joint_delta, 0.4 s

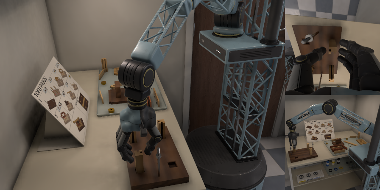R joints -48 61 -3 61 2 56 46, 673 632 115, 4 1 -100, 100 -2 4, 39, tips 0 -32 176, 30 30 178, 0 30 178, -30 30 178. Torso joints 580. Camera 752 1290 687, -13 -87 -48, -98 18 -4

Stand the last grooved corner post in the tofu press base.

R536421504604491478444501t500500500i500499500m500500500r500499500
